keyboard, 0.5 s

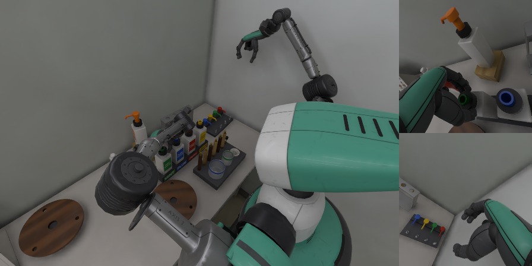R 250 340 907, 0 100 0, -74 0 67, 53, tips 15 13 124, 24 80 126, 7 81 125, -10 40 66, -22 39 59. L -122 612 530, 0 100 0, 97 0 -22, 36, tips 15 -18 125, 24 -66 125, 6 -71 125, -10 -40 66, -22 -39 60. Base. Camera 800, 5 69 72, 100 -7 0

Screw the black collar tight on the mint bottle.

R> x1 L> d3 s2 e55 x21 thumb 1 -16 -3 index 0 4 -2 middle 0 9 -2 ring 0 0 -4 little 1 -1 -4
